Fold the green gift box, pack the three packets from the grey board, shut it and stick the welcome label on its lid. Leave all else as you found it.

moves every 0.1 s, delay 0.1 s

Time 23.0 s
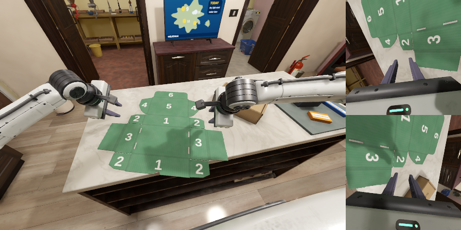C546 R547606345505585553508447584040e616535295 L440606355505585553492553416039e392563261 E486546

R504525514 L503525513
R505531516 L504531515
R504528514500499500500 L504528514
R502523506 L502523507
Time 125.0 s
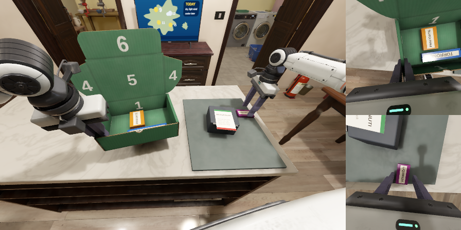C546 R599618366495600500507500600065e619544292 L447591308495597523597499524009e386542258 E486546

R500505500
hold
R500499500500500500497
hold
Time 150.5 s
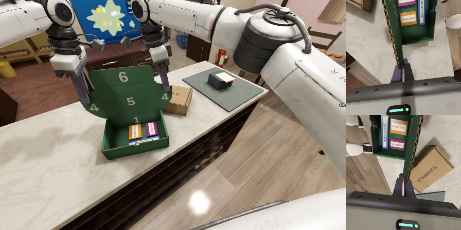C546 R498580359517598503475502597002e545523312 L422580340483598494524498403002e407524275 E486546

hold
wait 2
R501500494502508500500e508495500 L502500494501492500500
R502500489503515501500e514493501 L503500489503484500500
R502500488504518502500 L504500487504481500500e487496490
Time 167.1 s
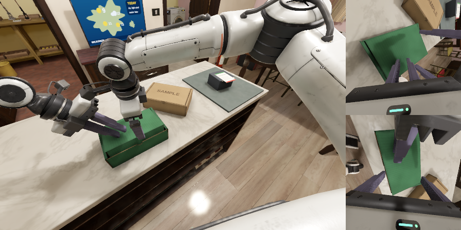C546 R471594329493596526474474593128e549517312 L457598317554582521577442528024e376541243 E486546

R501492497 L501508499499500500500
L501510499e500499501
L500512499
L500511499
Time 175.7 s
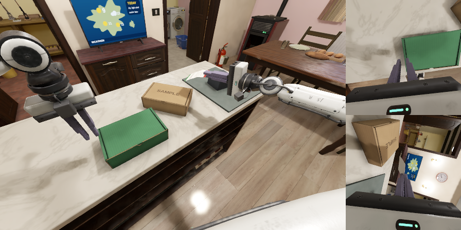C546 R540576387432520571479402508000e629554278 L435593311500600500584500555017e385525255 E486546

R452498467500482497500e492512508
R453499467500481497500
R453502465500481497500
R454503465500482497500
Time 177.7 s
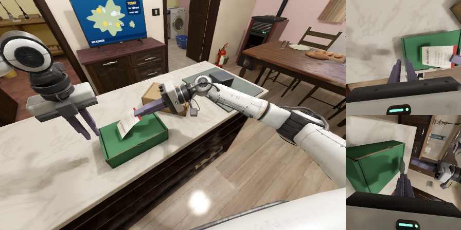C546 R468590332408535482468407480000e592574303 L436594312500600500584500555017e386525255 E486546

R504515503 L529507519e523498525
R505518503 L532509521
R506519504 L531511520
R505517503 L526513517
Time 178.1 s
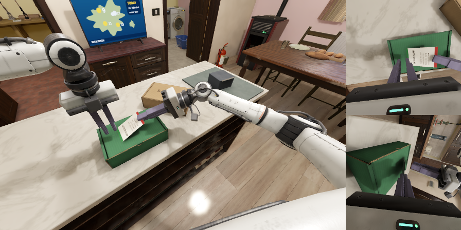C546 R470597333408535482468407480000e592577302 L449597320500600500584501554017e395525265 E486546

R504514502 L518514512
R502509501 L511511507
hold
hold
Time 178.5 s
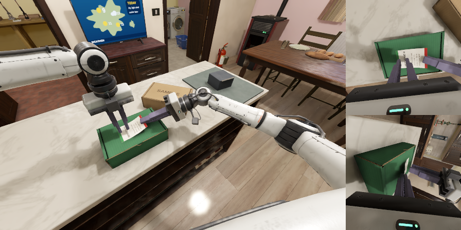C546 R471603334408535482468407480000e593579300 L456602324500600500584500554017e402528272 E486546

hold
hold
L500507500
L500513500
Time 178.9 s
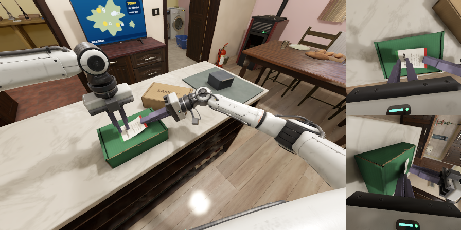C546 R471603334408535482468407480000e592579300 L456602324500600500584500554017e402528272 E486546

L499516500
L500514500
L500508500
R500499500500500500514 L500506500
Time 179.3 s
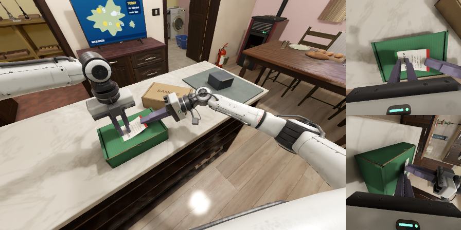C546 R471603334408536482468407480000e593579300 L456607325500600501584500554017e402531273 E486546

R500497500
R500496500
R500497501
R503498502
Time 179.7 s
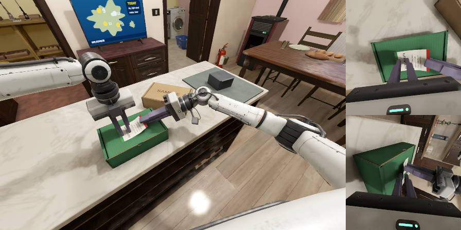C546 R471602334408536482468408479014e593579301 L456607325500600501584499554018e402531273 E486546

R513496503
R524491505
R533483511
R537476516 L500504499
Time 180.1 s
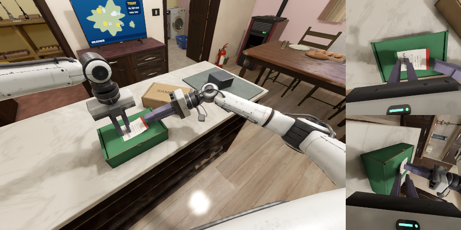C546 R478598336408536482468407480014e596577300 L456607325500600501584500554018e402531273 E486546

R538472519 L500498499
R537470520 L500491500e501492499
R536468520 L501488501
R534470519 L504489502
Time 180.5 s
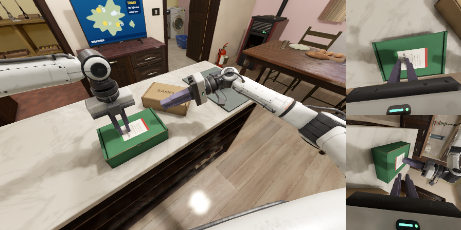C546 R495586344408536482468407480014e604571298 L456605324500600500584500554017e402529272 E486546

R528476516 L509493505
R520483512 L513495509
R511491507 L519497513
L524498515
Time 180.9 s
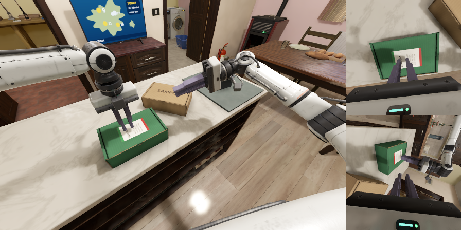C546 R506576350408535482468407480014e607565299 L460602327500600500584500554017e406528274 E486546

L519500511
L511501507
L505503504
L503505502
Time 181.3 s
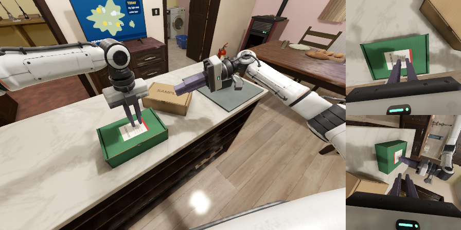C546 R506576350408536482468407480014e607565299 L467602332500600500584500554017e414528279 E486546

L501508501
L500511500
L500512500
L500512500
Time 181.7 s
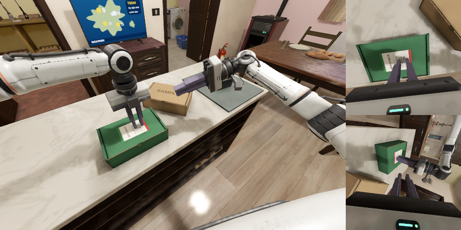C546 R506576350408536482468407480014e607565299 L468606332500600500584500554017e414530280 E486546

L500508500
R500500500
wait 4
R500501502
hold
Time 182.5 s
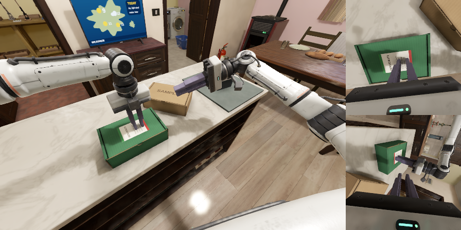C546 R506576350408535482468407480014e607565299 L468607332500600501584500554017e414531280 E486546

hold
hold
R500500501499500500540 L500496500e500494499
R500500501499500500540 L499487499
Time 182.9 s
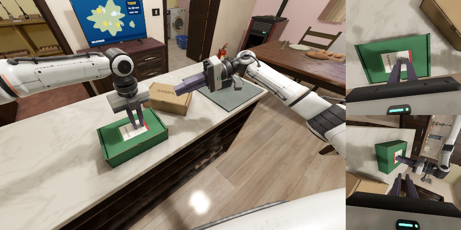C546 R506576350408535482468407480014e606565299 L468607332500600501584500554017e414531280 E486546

R500500500500500500540 L495480497
R500500499501500500540 L489480493
R500500500500500500540 L477480485
R500500500500500500529 L466478478500500500540
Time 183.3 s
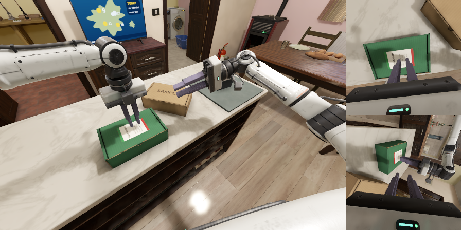C546 R506576350408535482468407480042e606565299 L464599330500600500584500554017e412527278 E486546

R499500500 L460478475500500500540e463488472
L459478474499500500540e465488469
L459479473499500500540
L460480475499501500530
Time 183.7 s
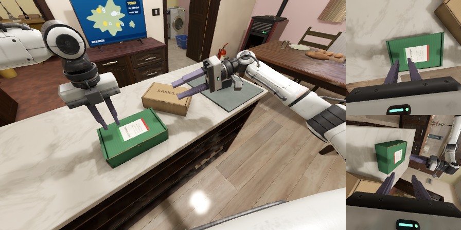C546 R506576350408535482468407480060e606565299 L447590319500600501584499554040e396522266 E486546

L468483479
L478488485
L488494492
hold
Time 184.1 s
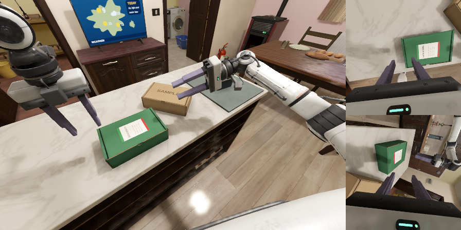C546 R506576350408535482468407480060e606565299 L435583311501600501585499553059e386521254 E486546

hold
hold
hold
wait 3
R500500499
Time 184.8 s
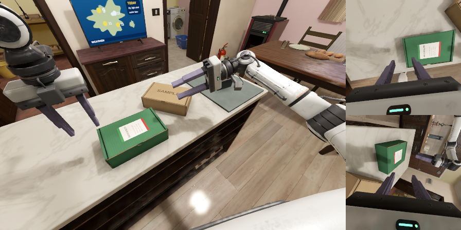C546 R506576350408535482468407480060e606565299 L434583310500600500585500553059e385521254 E486546

hold
hold
hold
hold
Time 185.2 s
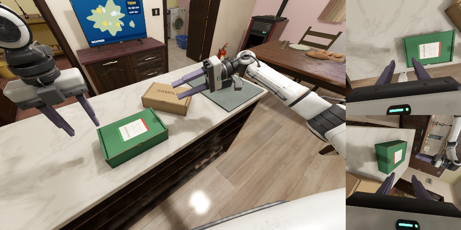C546 R506576350408535482468407480060e607565299 L434583311500600500585500553059e385521254 E486546

hold
hold
hold
hold
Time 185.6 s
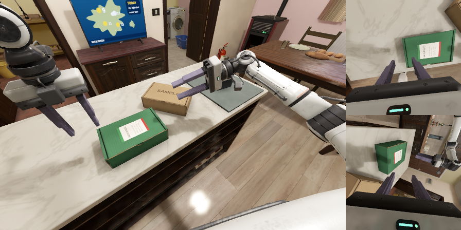C546 R506576350408535482468407480060e607565299 L434583311500600500585500553059e386521254 E486546

done
